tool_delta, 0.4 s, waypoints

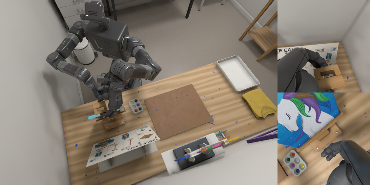R -215 942 444, 79 58 20, -37 71 -60, 72, tips 15 3 124, 24 90 126, 6 90 125, -10 41 66, -21 40 59. L -180 681 246, -71 71 -2, -35 -32 88, 45, tips 14 -16 124, 24 -76 126, 7 -78 125, -10 -43 56, -22 -42 51. Base. Camera 1145, -1 90 43, 100 1 0

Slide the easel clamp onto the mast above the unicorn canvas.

R500501499500500500501t500499500i500500500m500500500l500500500 L476477518503491499485t505458485i498525493m499519494r500500500l500500500 B500500500
